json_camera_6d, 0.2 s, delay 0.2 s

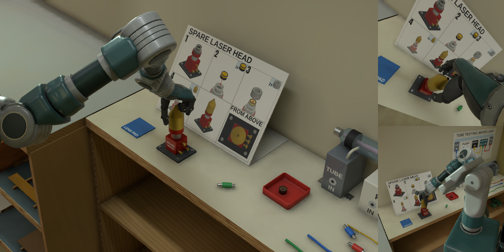R -38 -32 1876, -1 80 60, 72 -41 56, 64, tips 14 7 124, 24 87 126, 6 87 125, -10 40 65, -22 40 57. Base. Camera 1222, 1 -80 -59
{"arm": {"position": [-0.038, -0.032, 1.876], "rotation": [-0.689, -0.438, 0.577, 0.725, -0.407, 0.556], "gripper": 0.064, "thumb": [0.014, 0.007, 0.124], "index": [0.024, 0.087, 0.126], "middle": [0.006, 0.087, 0.125], "ring": [-0.010, 0.040, 0.065], "little": [-0.022, 0.040, 0.057]}, "base": [0.000, 0.000, 0.000]}

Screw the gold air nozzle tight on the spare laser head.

{"arm": {"position": [-0.041, -0.093, 1.825], "rotation": [-0.744, -0.406, 0.530, 0.668, -0.440, 0.600], "gripper": 0.096, "thumb": [0.015, -0.012, 0.123], "index": [0.024, 0.105, 0.125], "middle": [0.006, 0.106, 0.125], "ring": [-0.010, 0.040, 0.065], "little": [-0.022, 0.040, 0.059]}, "base": [0.000, 0.000, 0.000]}
